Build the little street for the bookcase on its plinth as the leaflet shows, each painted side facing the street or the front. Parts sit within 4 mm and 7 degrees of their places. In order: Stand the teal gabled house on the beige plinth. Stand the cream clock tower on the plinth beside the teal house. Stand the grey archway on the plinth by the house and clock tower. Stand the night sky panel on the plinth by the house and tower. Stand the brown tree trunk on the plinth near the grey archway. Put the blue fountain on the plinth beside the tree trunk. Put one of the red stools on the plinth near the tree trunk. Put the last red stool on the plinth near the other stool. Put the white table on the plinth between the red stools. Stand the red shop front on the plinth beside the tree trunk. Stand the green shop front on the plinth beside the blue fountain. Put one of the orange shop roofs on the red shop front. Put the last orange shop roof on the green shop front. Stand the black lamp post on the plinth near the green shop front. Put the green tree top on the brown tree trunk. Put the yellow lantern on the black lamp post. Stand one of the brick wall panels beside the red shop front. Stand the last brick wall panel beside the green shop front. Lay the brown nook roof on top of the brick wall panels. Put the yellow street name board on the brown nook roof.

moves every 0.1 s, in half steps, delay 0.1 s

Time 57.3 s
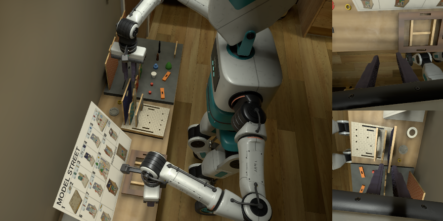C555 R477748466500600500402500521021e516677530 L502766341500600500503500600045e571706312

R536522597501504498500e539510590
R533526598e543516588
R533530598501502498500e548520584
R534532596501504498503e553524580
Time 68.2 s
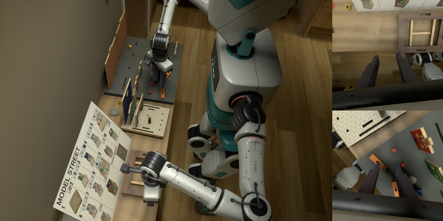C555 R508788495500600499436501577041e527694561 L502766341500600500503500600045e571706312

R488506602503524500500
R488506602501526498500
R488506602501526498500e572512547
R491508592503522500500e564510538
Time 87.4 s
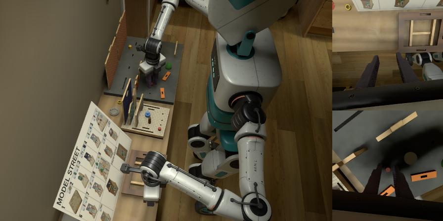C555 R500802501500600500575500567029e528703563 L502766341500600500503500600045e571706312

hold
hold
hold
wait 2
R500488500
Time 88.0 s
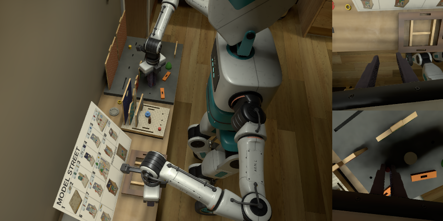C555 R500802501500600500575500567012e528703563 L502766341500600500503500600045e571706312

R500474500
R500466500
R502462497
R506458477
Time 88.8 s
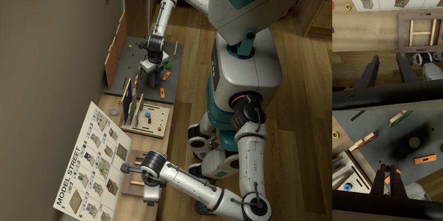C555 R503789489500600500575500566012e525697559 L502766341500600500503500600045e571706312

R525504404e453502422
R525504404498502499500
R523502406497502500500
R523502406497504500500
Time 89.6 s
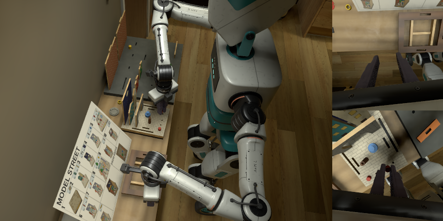C555 R512791450500600500578500563012e508700523 L502766341500600500503500600045e571707312

R504518481499500502500e497510480
R502514494
hold
hold
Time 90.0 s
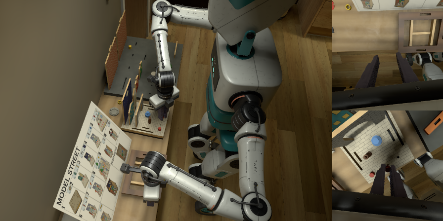C555 R513794446500600500578500562012e507701516 L502766341500600500503500600045e571706312

hold
R499502502
R499504502
R499508502498500499500
R499510502
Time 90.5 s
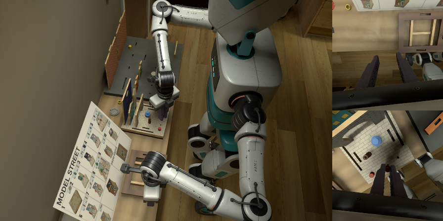C555 R513794446500600500578500562012e507701517 L502766341500600500503500600045e571706312

R500510500
R500510500
R500510500
R500510500
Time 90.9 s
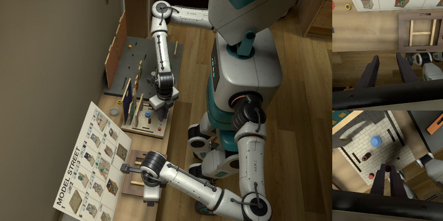C555 R513797446500600499578500562012e507703517 L502766341500600500503500600045e571706312

R500510500
R500510500
R500510500
R500510500
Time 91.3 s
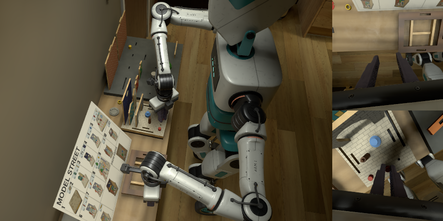C555 R513799446500600499578500562012e507704517 L502766341500600500503500600045e571706312

R500510500
hold
hold
hold
R500502500501500498510
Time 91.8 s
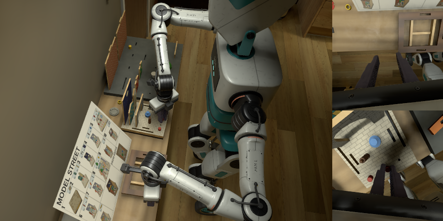C555 R513800446500600499578500562012e507705516 L502766341500600500503500600045e571706312

hold
hold
R500500500
hold
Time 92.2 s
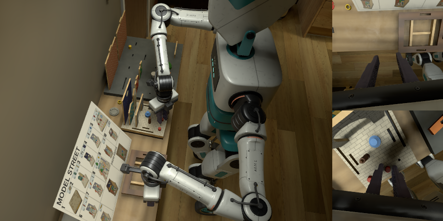C555 R513800446501600500578500562022e507706516 L502766341500600500503500600045e571706312

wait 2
R500480500
R498460506499498502505
R492456531499486502500
R491462560500472500510
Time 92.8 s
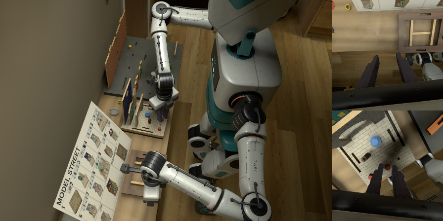C555 R513796446500600499578500563022e507703518 L502766341500600500503500600045e571706312

R487466577501466498500e518468574
R486472581501464498505
R486476581500462500500
R486480581502462501504
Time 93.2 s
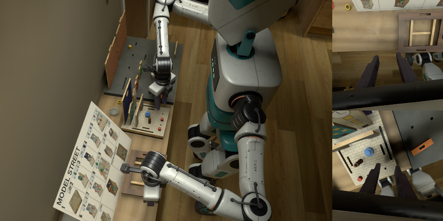C555 R511788461501600499561501579037e511697534 L502766341500600500503500600045e571706312

R486484581503464500500
R486490581503464500500
R485496583500462500500e546494570
R485502583500462500500
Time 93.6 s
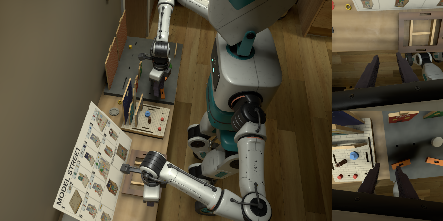C555 R508784479500600499536501593041e519696551 L502766341500600500503500600045e571706312

R488508582502462501500
R488514582503464500503
R485518583503464500500
R483520582502464501500
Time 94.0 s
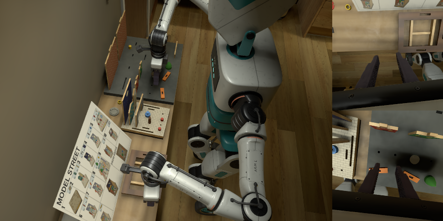C555 R505786497500600499509501600041e531697565 L502766341500600500503500600045e571706312

R486518574502466501500
R490518562502472501500e534506525
R494522540502482501500
R496524519500490500500
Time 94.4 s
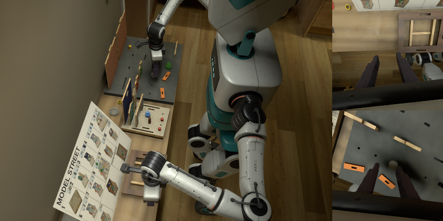C555 R502790513500600499484501599044e541700574 L502766341500600500503500600045e571706312

R499516509
hold
hold
hold
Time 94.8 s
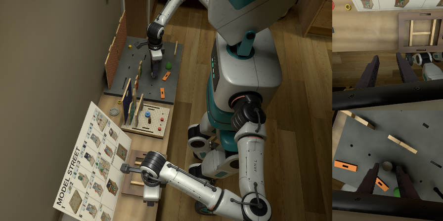C555 R502793516500600499480501598044e542701575 L502766341500600500503500600045e571706312

R500512497502500501500
R500526497
R498530499503500500500
R500524500
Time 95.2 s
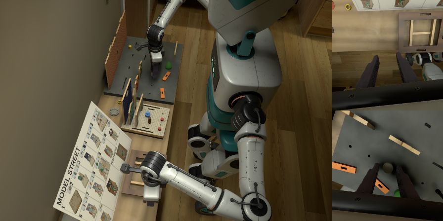C555 R502797516500600500480500598044e541702574 L502766341500600500503500600045e571706312

R500514500
hold
hold
R500500500500500500474
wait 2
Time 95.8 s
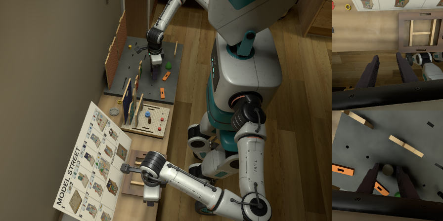C555 R502800516500600501480499598044e540703573 L502766341500600500503500600045e571706312

hold
hold
hold
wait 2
R500486500
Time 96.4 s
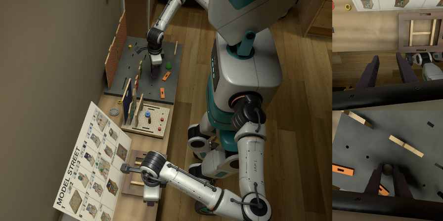C555 R502800516500600501480499598027e540703573 L502766341500600500503500600045e571706312

R500474500
R501464498
R501458496
R502448474500490500500
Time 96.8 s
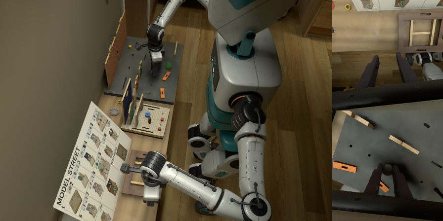C555 R502793515500600501480499598027e541702574 L502766341500600500503500600045e571706312

R507446449500480500500e473472476
R512456425500472500500e456466461
R514468409500468500500
R515476405498464499500
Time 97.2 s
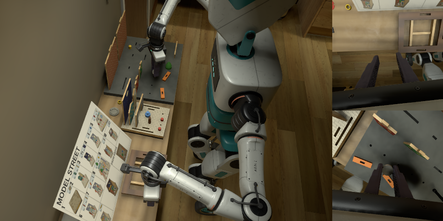C555 R503783503500600501464499593027e536696569 L502766341500600500503500600045e571706312

R513478403498464499500
R513484403498464499500
R515490405500464500500e447488420
R515498405500464500500e452490416
